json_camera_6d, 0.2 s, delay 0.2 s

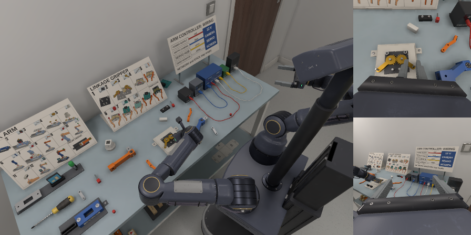R 525 -220 1074, -91 -22 35, 39 -76 52, 110. L 8 90 1173, -31 3 95, 85 -44 30, 20. Base. Camera 1007, -6 -64 -76
{"right": {"position": [0.525, -0.220, 1.074], "rotation": [-0.151, -0.612, -0.776, 0.385, -0.760, 0.524], "gripper": 0.110}, "left": {"position": [0.008, 0.090, 1.173], "rotation": [-0.421, -0.900, -0.113, 0.850, -0.436, 0.295], "gripper": 0.020}, "base": [0.000, 0.000, 0.000]}

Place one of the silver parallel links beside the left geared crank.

{"right": {"position": [0.525, -0.220, 1.074], "rotation": [-0.151, -0.611, -0.777, 0.385, -0.760, 0.523], "gripper": 0.110}, "left": {"position": [-0.057, 0.113, 1.133], "rotation": [-0.555, -0.812, -0.182, 0.700, -0.574, 0.425], "gripper": 0.038}, "base": [0.000, 0.000, 0.000]}
